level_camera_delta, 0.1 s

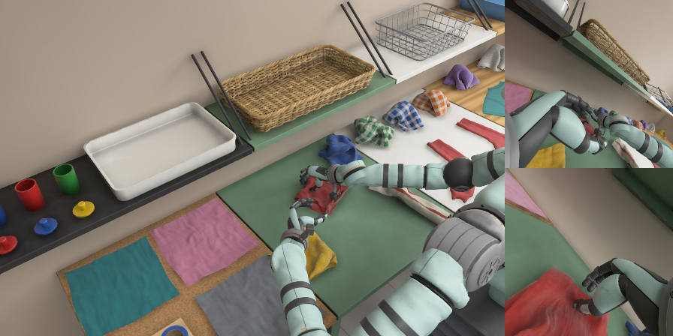R 144 1002 1089, -30 92 26, -70 -39 60, 24, tips 13 20 105, 18 57 105, 4 57 106. L 133 821 799, 80 17 57, 58 0 -82, 45, tips 13 -11 104, 18 -68 105, 3 -68 105. Base. Camera 1028, -3 65 76, 100 4 0

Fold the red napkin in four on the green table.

R503481499500500500499t500502500i500501500m500500500 L500500500500500500501t500500500i500500500m500500500 B500500500
